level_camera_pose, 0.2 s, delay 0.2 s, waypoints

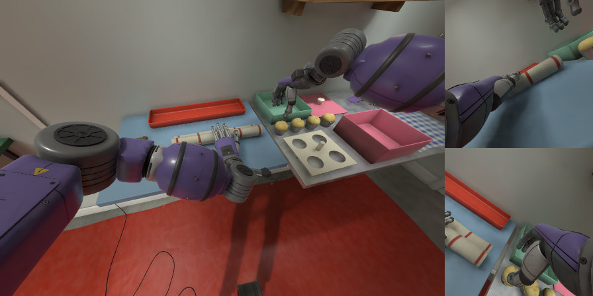R 206 296 452, 0 100 0, -23 0 97, 55, tips 15 11 124, 21 82 125, 4 82 125, -13 83 122. L 20 425 359, -3 86 51, 25 50 -83, 30, tips 55 -104 74, 26 -144 97, 4 -154 102, -18 -145 97. Base. Camera 399, 0 75 67, 100 0 0
R551574363500600500477500597055t500500500i500500500m500500500r500500500 L505606340497586551525550417030t500500500i500500500m500500500r500500500 B500500500

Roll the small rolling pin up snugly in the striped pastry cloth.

Ri500499500r500499500 L503607348498586550525549417030m500500499r500501501
